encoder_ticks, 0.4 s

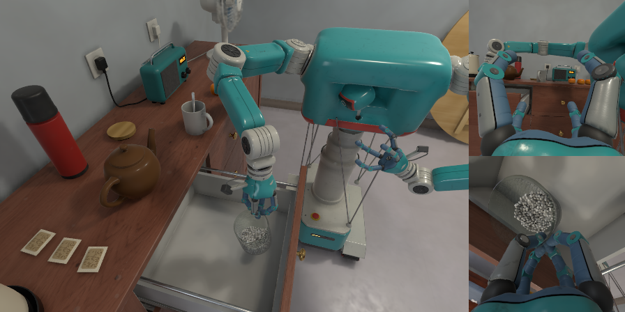R joints 101 59 -97 80 -77 65 47, 605 -270 192, 16 7 -98, -98 13 -15, 0, tips 0 -10 124, 8 0 117, 0 0 119, -8 0 117. L joints 74 46 -111 117 -117 -66 -51, 313 13 252, 0 -86 52, -66 39 65, 111, tips 0 63 123, 62 0 123, 0 -62 123, -62 0 123. Torso joints 251. Camera 1022 -207 770, -71 -22 -67, -28 96 -2
3193,2715,950,2959,1176,2786,2578,0,0,-10,124,8,0,117,0,0,119,-8,0,117,2895,2572,783,3381,715,1297,1462,111,0,63,123,62,0,123,0,-62,123,-62,0,123,251

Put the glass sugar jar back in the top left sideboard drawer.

3161,2659,924,2899,1111,2695,2454,0,2,20,101,-8,-4,106,0,-24,96,8,0,104,2894,2572,783,3381,715,1297,1462,111,0,62,123,62,0,123,0,-62,123,-62,0,123,252
